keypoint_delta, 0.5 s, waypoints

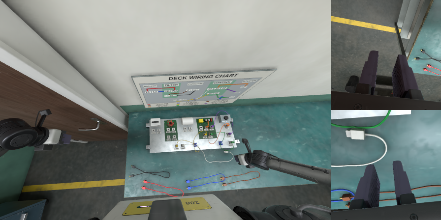R 479 784 -32, 0 100 1, 98 0 19, 23. L -458 514 55, 0 100 0, 100 0 7, 24. Base. Head -4 69. Camera 851, 0 93 36, 100 0 0

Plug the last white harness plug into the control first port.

R498556513500500503501500493 L500500500 B500500500
